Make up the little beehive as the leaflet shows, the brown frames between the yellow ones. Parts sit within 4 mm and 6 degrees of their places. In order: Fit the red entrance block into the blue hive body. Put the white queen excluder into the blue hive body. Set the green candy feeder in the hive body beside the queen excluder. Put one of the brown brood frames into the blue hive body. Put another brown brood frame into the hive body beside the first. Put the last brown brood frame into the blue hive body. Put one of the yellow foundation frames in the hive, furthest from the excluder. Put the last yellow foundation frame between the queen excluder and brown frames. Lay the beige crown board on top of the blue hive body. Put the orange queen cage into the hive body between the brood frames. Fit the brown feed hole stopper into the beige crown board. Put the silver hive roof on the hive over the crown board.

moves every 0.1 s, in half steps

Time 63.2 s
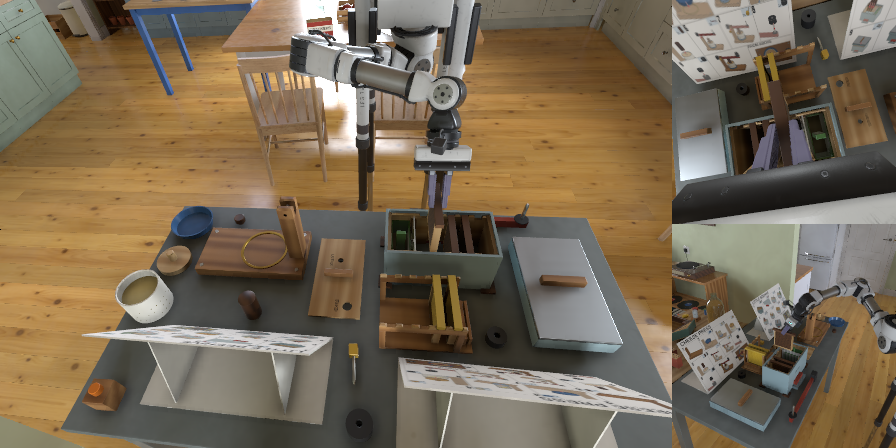C548 R544648393494589454401500512016e475595472

R539520547
R515508518
R503500503500502500500
hold
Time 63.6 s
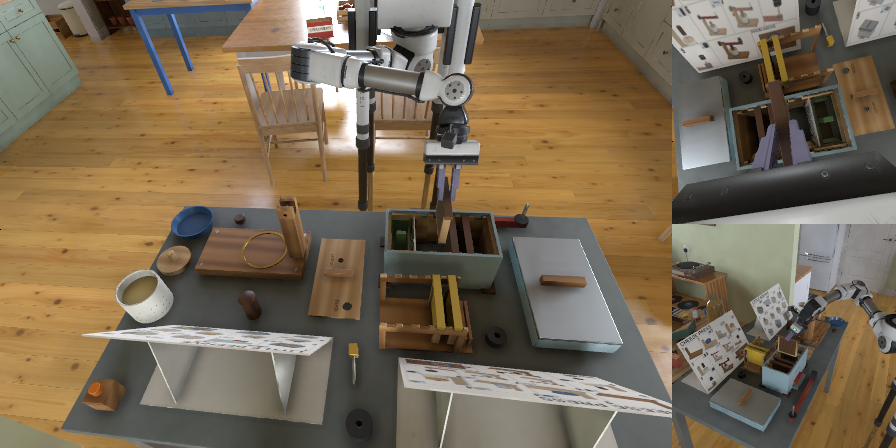C548 R550651399494589455401500512016e475597471

R500500500500500500500
hold
hold
R499520498
R499544498502500499500
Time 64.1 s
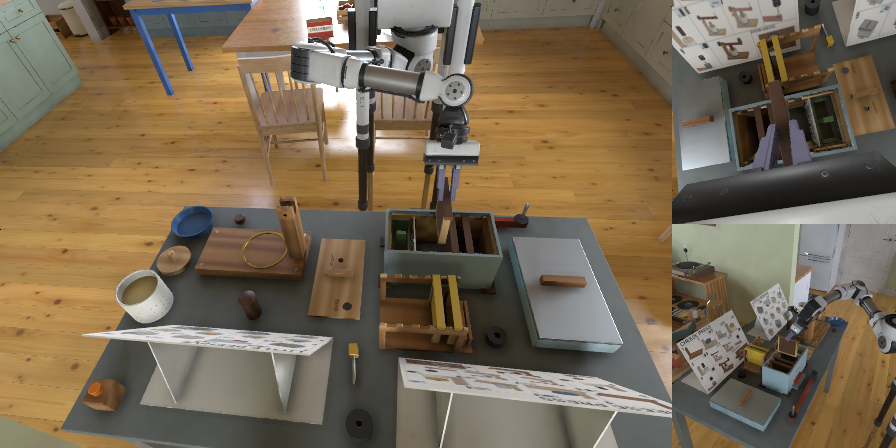C548 R550652399494589455401500512016e475598470

R499572498504500499500
R500586500504500499500
R501594502504500500500
R500590504504500500500
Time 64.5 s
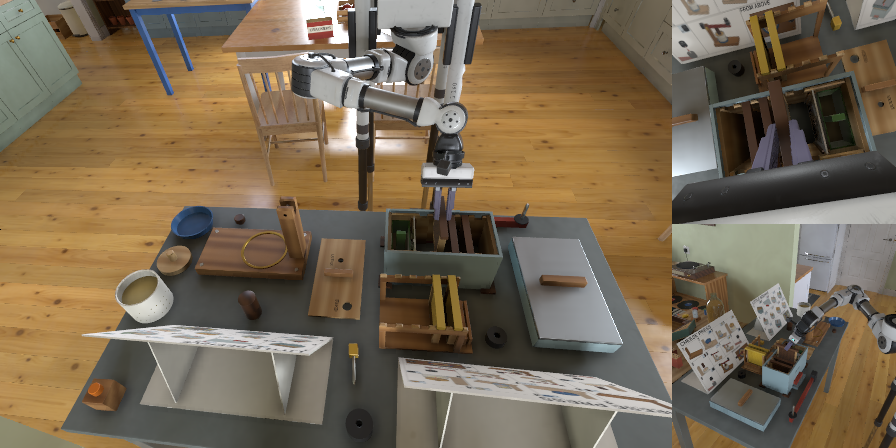C548 R550669399495590457401500512016e474606467

R499566503504500499500
R500536500
R499514498
R501506497
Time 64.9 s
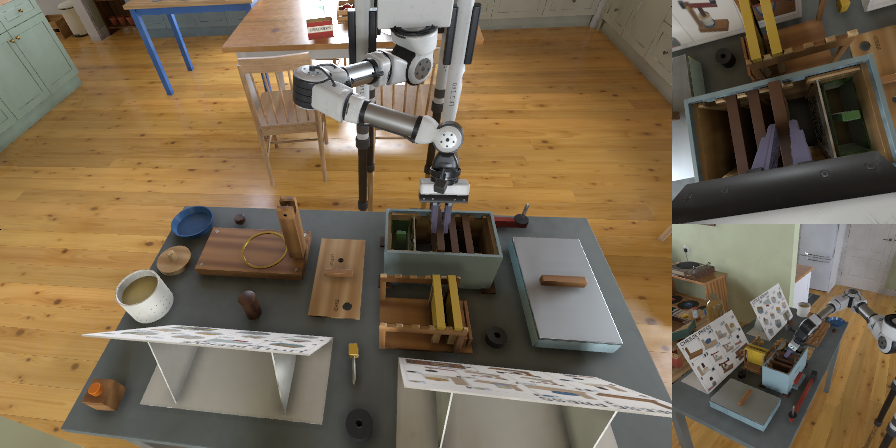C548 R549679399495591459401500512016e474611466

R501506497498500501500
R500510500496500501500
R500516500494500500500
R500518500494500500500
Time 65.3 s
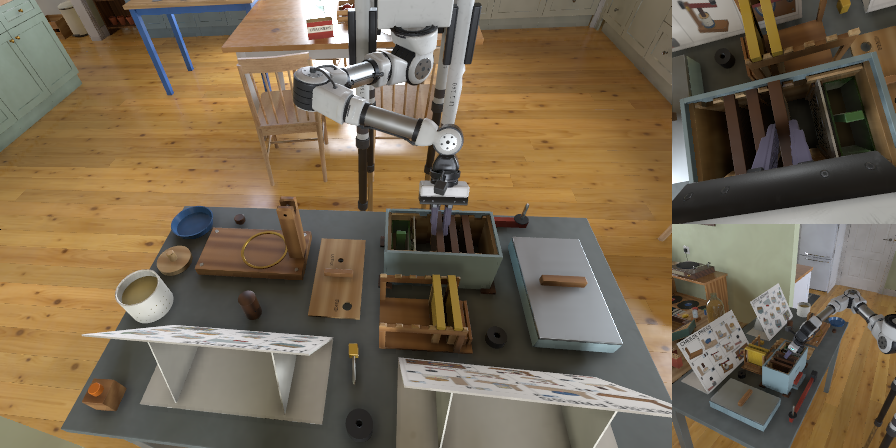C548 R549681399495590456401500512016e474612466

R500516500
R500510500
R500506500
hold
hold
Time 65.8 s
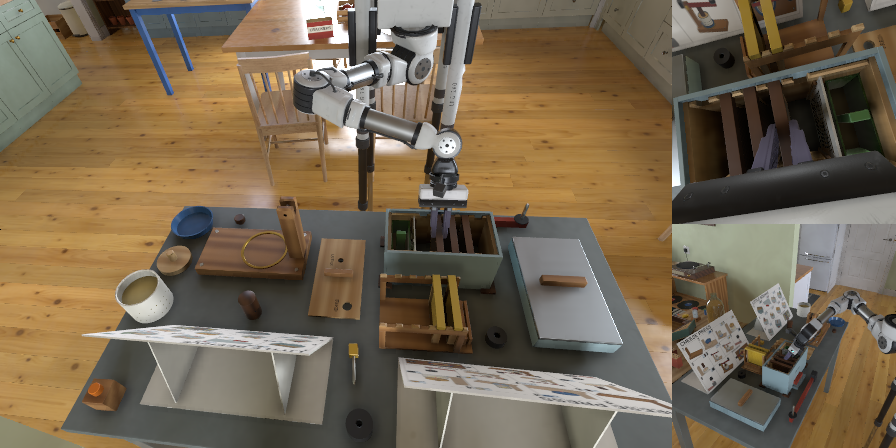C548 R550683399495589455401500512016e474613466

R500502500500500500510
R500500500500500500506
hold
hold
hold
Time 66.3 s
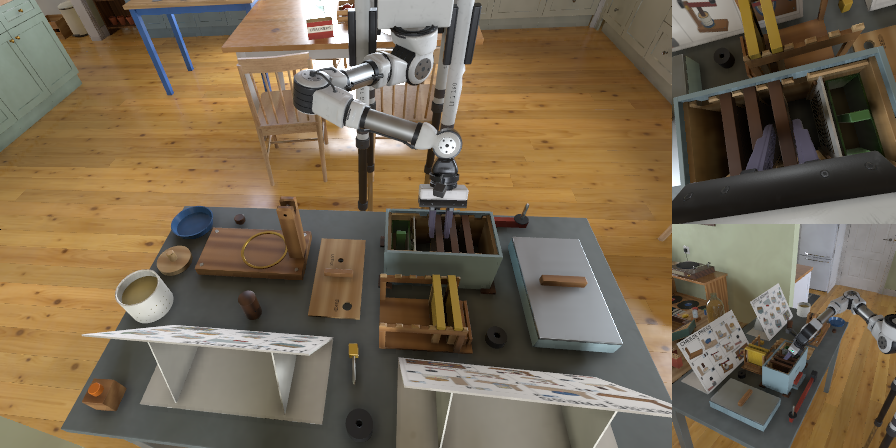C548 R550683399495589455401500512022e474613466

hold
hold
hold
R500454500
R499416492
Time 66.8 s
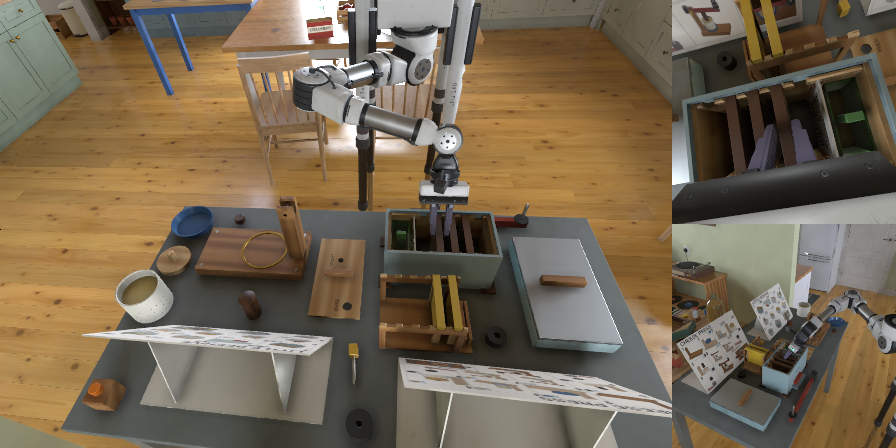C548 R550677399495589455401500512022e474612466

R500430455500500500503
R502474412
R503498388502498499500
R503502386
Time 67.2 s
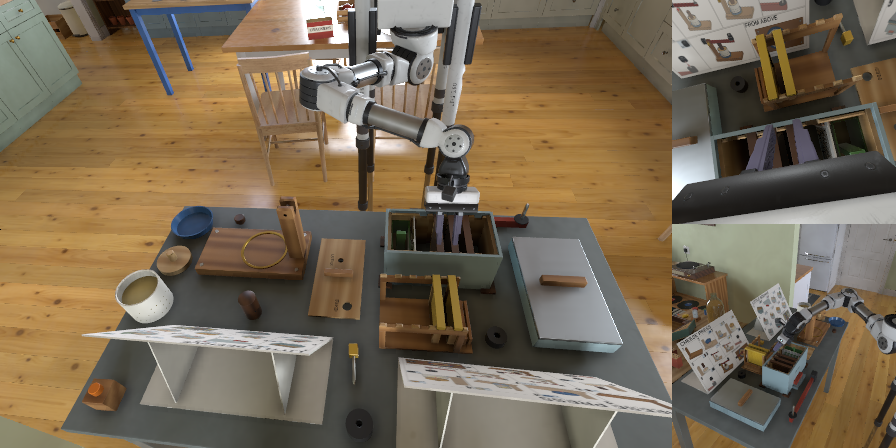C548 R550671381495589456401500511025e479609461

R501504389
R501510389498498501500
R503520388
R502528397
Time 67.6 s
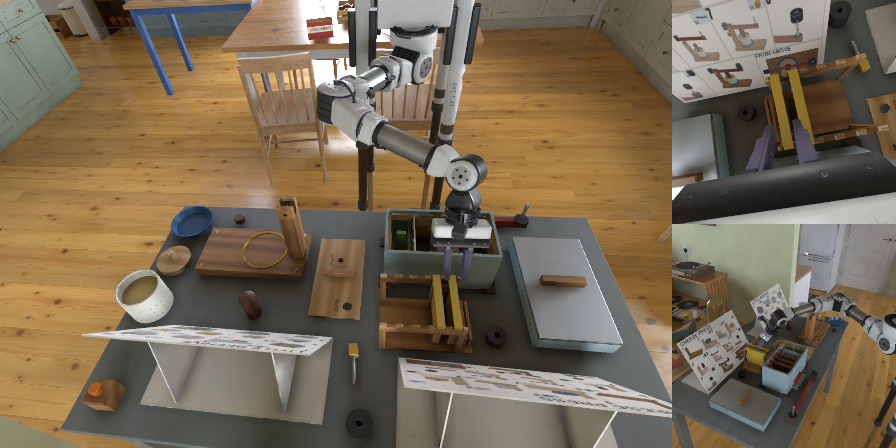C548 R550674358495590456401500511025e489613450

R502520435
R500508477
hold
hold
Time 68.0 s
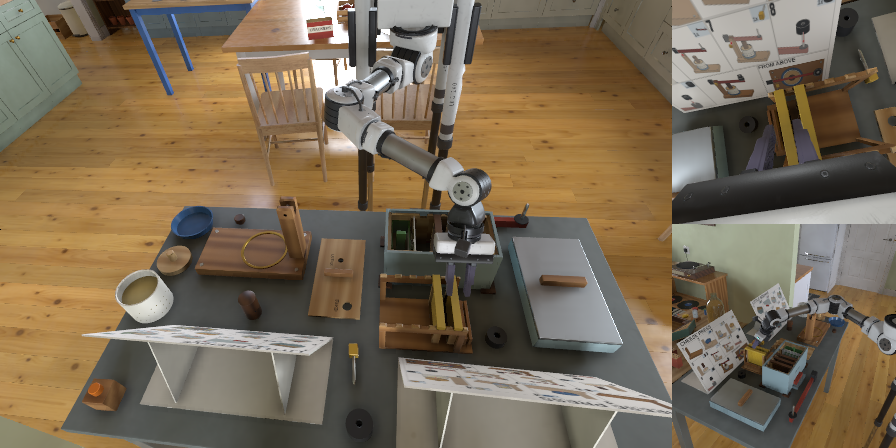C548 R550676352495589455401500511025e494616447

R500526500
R500548500
R500552500
R500540500
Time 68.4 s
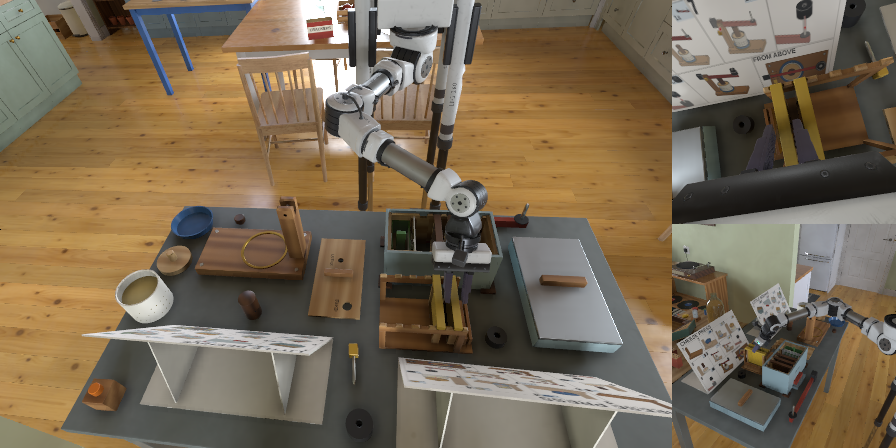C548 R550684352495589455401500511025e494619446

R500522500
hold
hold
R500500500500500500475
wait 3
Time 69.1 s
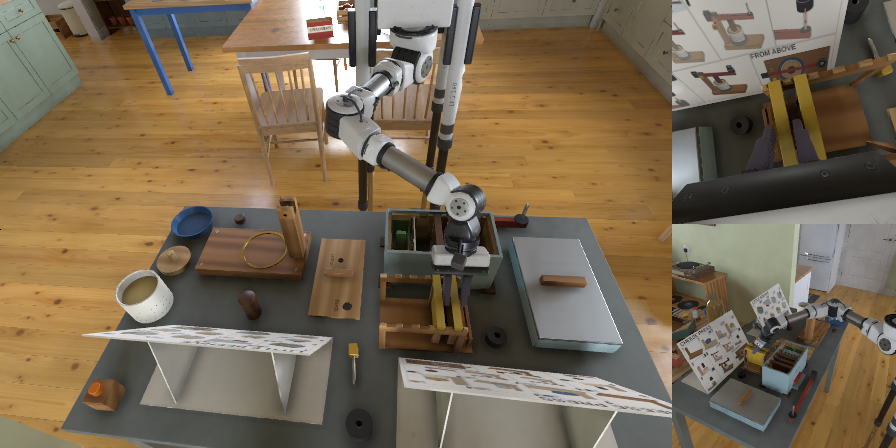C548 R550686352495589455401500511025e494621446

hold
hold
hold
hold
R500456500
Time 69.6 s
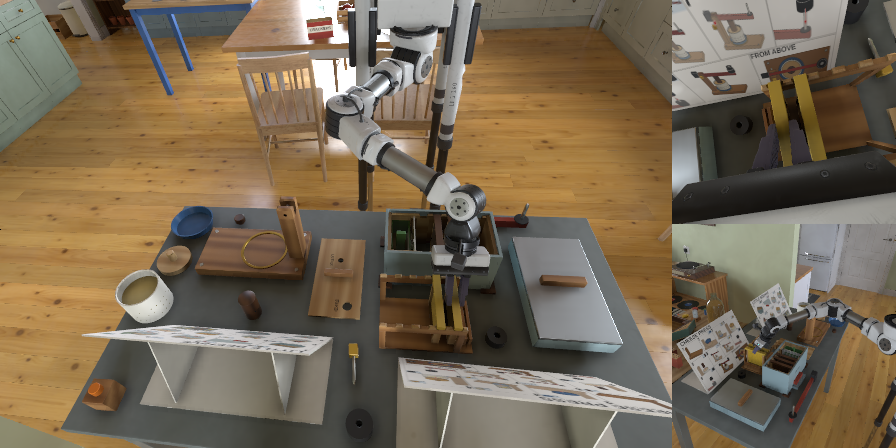C548 R550686352495589455401500511016e494621446

R500410500
R500386500
R499390503
R500390500
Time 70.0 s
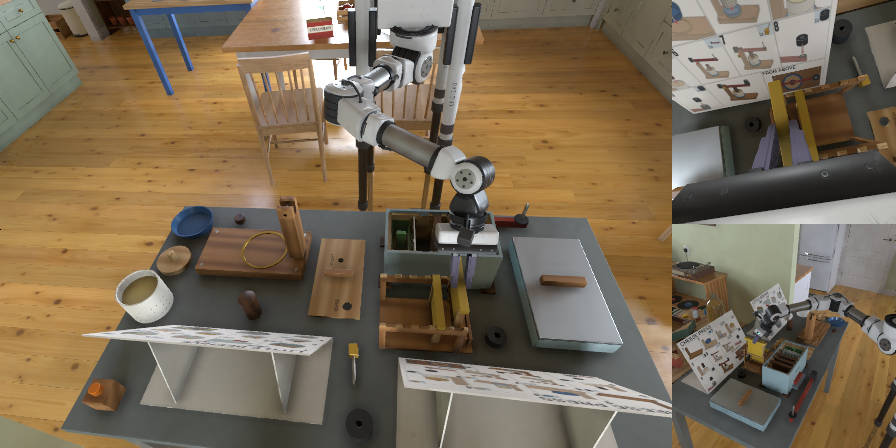C548 R550666352495589455401500511016e494611447

R504394505
R521422533
R536452563
R545474581
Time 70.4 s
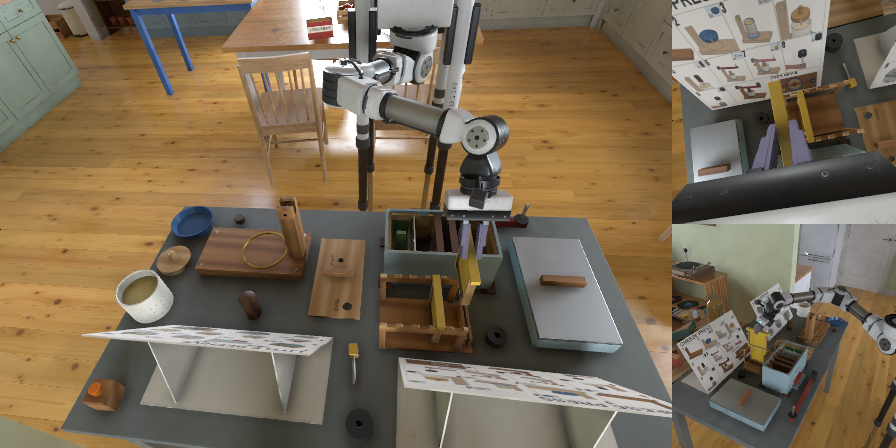C548 R554649359495589455401500511016e494602450

R548482584
R548492584
R551498586
R551506586500502500500
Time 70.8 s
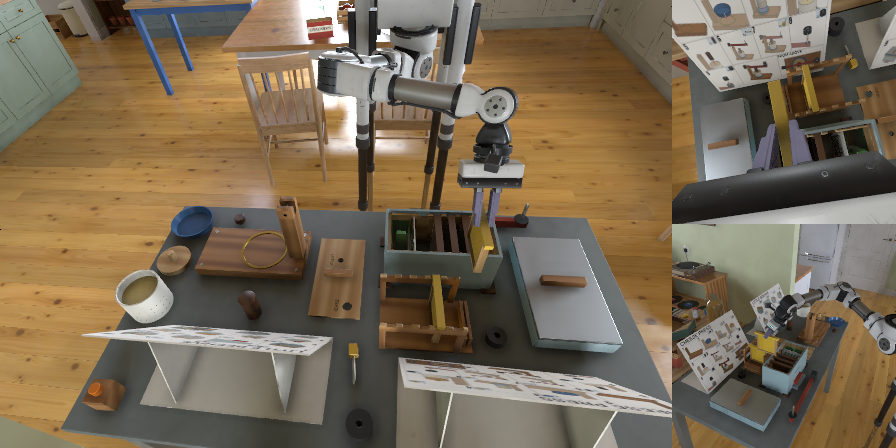C548 R564646376495589454401500511016e492597453

R551514586
R548522584502502499500
R546526577
R529518549
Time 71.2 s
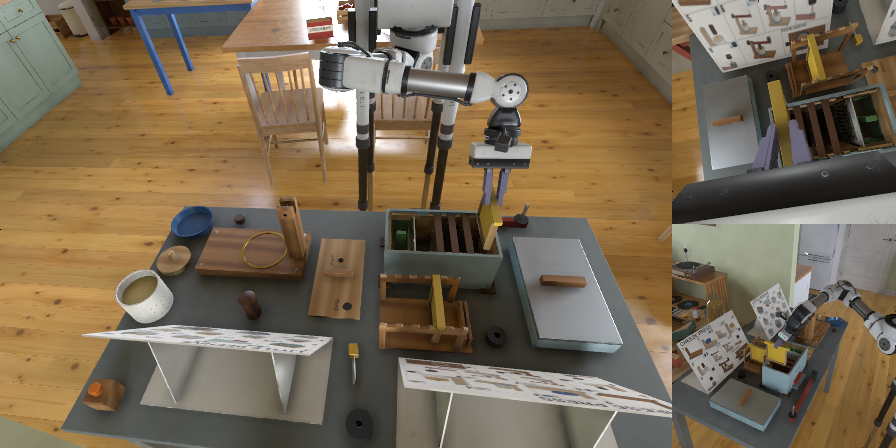C548 R574650393495589455401500512016e493594453

hold
hold
hold
R497520499
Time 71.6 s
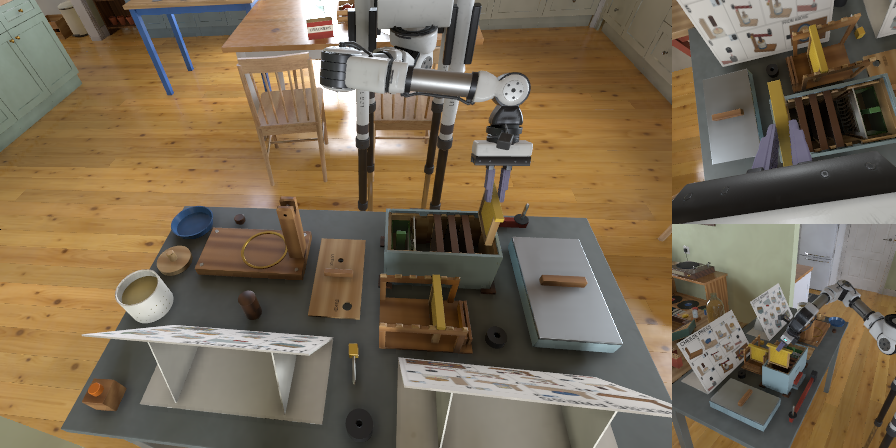C548 R575651396495589455401500512016e494594453

R497544499
R497572499502500499500
R499588503506500498500
R499594503506500500500
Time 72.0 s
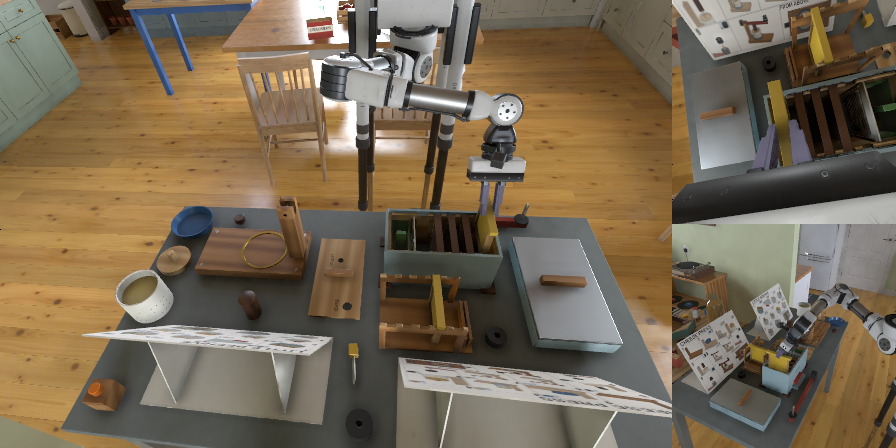C548 R575664396495590457401500512016e493600451

R499590503506500500500
R501564502
R500536500
R499514498
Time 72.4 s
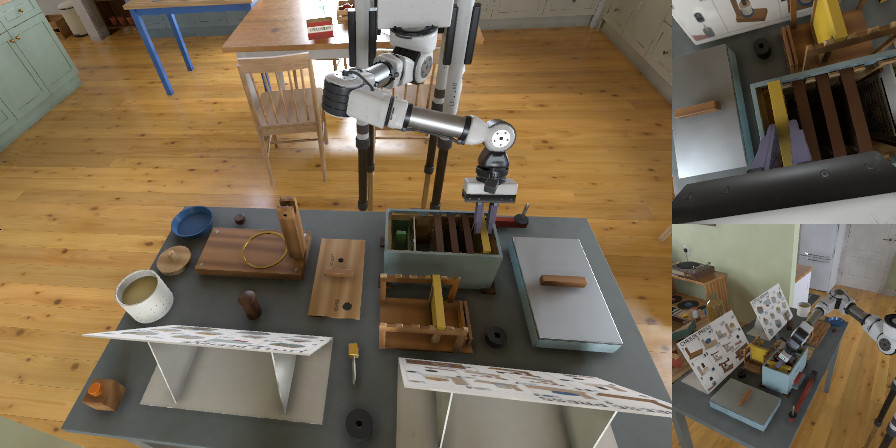C548 R575678396495591459401500512016e494607448

R499508496
R501508497497500499500
R502510499496500500500
R502514499494500500500
